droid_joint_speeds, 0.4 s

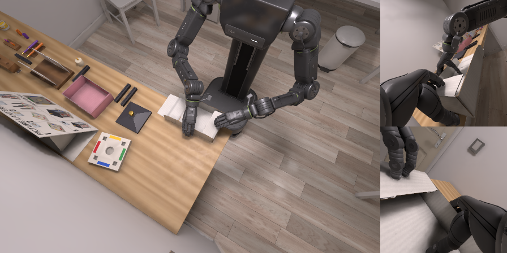R joints 32 21 -48 101 12 -62 33, 556 -24 821, 22 9 -97, 91 35 23, 81, tips 12 -10 102, 18 82 106, 3 90 106, -11 90 102, -24 87 86. L joints 6 34 -21 120 52 -49 -13, 463 94 852, 24 -35 -90, -65 64 -42, 68, tips 13 1 104, 17 -77 105, 3 -83 105, -10 -83 102, -23 -84 88. Torso joints 695. Base. Camera 869 167 1734, -32 -20 -93, -51 86 -2

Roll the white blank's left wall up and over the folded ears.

[0.00, 0.00, 0.00, 0.00, 0.00, 0.00, 0.00, 0.16, 0.000, 0.000, 0.000, -0.001, -0.002, 0.000, 0.000, 0.000, 0.000, 0.000, 0.000, 0.000, 0.000, 0.000, 0.000, -0.04, 0.06, -0.10, -0.08, 0.13, 0.42, -0.44, 0.33, 0.000, -0.018, 0.001, 0.002, 0.003, 0.002, 0.000, 0.016, 0.000, 0.000, 0.015, 0.000, 0.000, 0.000, 0.000, 0.000, 0.000, 0.000, 0.000]
